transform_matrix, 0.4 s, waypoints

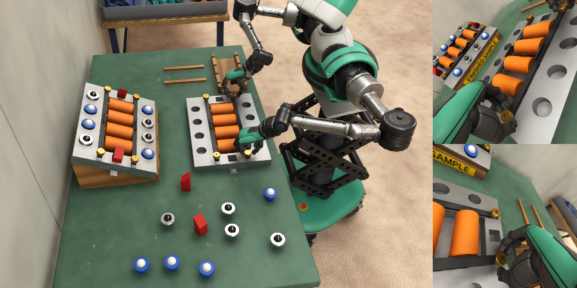R 432 -9 51, 1 0 -100, 85 -52 1, 26, tips 10 27 123, 25 67 125, 7 70 126, -10 43 56, -22 42 51. L 427 331 53, 1 1 -100, -85 52 -1, 22, tips 21 -30 123, 23 -69 125, 4 -66 125, -9 -42 56, -22 -42 51. Base. Camera 656 1312 1061, -8 -71 -70, -99 12 0
right matrix: 0.522 0.853 0.007 0.432 0.853 -0.522 -0.002 -0.009 0.002 0.007 -1.000 0.051; gripper: 0.026; thumb: 0.010 0.027 0.123; index: 0.025 0.067 0.125; middle: 0.007 0.070 0.126; ring: -0.010 0.043 0.056; little: -0.022 0.042 0.051
left matrix: -0.522 -0.853 0.013 0.427 -0.853 0.522 0.006 0.331 -0.012 -0.008 -1.000 0.053; gripper: 0.022; thumb: 0.021 -0.030 0.123; index: 0.023 -0.069 0.125; middle: 0.004 -0.066 0.125; ring: -0.009 -0.042 0.056; little: -0.022 -0.042 0.051
base: 0.000 0.000 0.000

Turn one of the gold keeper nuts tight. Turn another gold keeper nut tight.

right matrix: 0.171 0.985 0.006 0.435 0.985 -0.171 0.000 -0.005 0.001 0.006 -1.000 0.054; gripper: 0.027; thumb: 0.010 0.026 0.123; middle: 0.007 0.069 0.127; ring: -0.010 0.043 0.057
left matrix: -0.180 -0.984 0.005 0.429 -0.984 0.180 0.009 0.334 -0.010 -0.003 -1.000 0.054; thumb: 0.021 -0.031 0.124; index: 0.023 -0.067 0.125; middle: 0.004 -0.065 0.125; little: -0.021 -0.041 0.051
base: 0.000 0.000 0.001
